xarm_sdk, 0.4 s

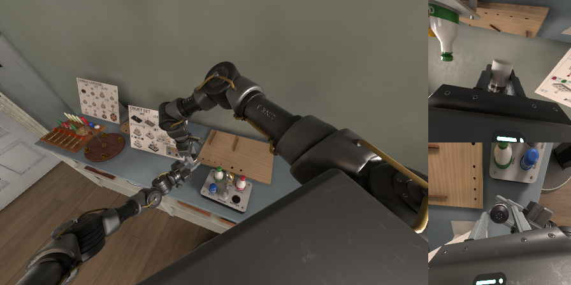R 551 -126 198, -9 -16 -98, -87 49 0, 50. L 554 -138 144, 35 -93 -14, 94 35 0, 34. Base. Camera 119 -34 815, 58 -29 -76, -45 -89 0
right.set_servo_cartesian([550.7, -126.2, 197.9, 180.0, -10.9, -119.1])
right.set_gripper_position(390)
left.set_servo_cartesian([553.9, -137.8, 143.6, 178.9, 82.2, 109.6])
left.set_gripper_position(260)
base.move(0.0, 0.0, 0.0)

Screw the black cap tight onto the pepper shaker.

right.set_servo_cartesian([550.5, -126.9, 196.6, 179.7, -8.6, -67.6])
left.set_servo_cartesian([553.8, -138.0, 143.3, 178.8, 82.1, 109.6])
left.set_gripper_position(1)
base.move(-0.1, 0.0, 0.0)
